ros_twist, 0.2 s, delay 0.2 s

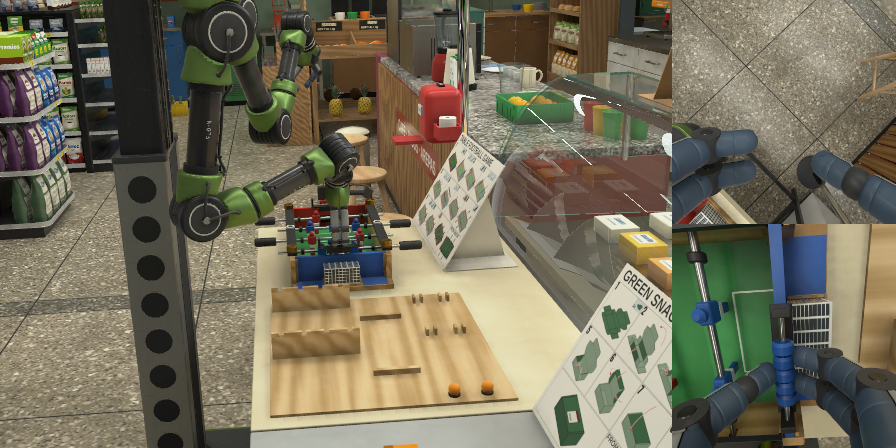R 319 -48 919, 0 1 -100, 3 -100 -1, 9, tips 0 -13 144, 12 14 146, -12 13 147. L 266 706 1168, -22 26 -94, 76 65 0, 36, tips 0 27 129, 12 -26 130, -12 -26 131. Base. Camera 190 -1918 1559, 6 95 -31, 100 -8 -4

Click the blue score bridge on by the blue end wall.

right_twist: {linear: {x: 0.004, y: 0.004, z: -0.012}, angular: {x: -0.05, y: 0.03, z: 0.00}}
right_gripper: {position: 0.000}
right_thumb: {thumb_x: 0.000, thumb_y: 0.000, thumb_z: 0.000}
right_index: {index_x: 0.000, index_y: 0.000, index_z: 0.000}
right_middle: {middle_x: 0.000, middle_y: 0.000, middle_z: 0.000}
left_twist: {linear: {x: 0.000, y: 0.000, z: 0.000}, angular: {x: 0.00, y: 0.00, z: 0.00}}
left_gripper: {position: 0.036}
left_thumb: {thumb_x: 0.000, thumb_y: 0.000, thumb_z: 0.000}
left_index: {index_x: 0.000, index_y: 0.000, index_z: 0.000}
left_middle: {middle_x: 0.000, middle_y: 0.000, middle_z: 0.000}
cmd_vel: {linear: {x: 0.000, y: 0.000}, angular: {z: 0.00}}
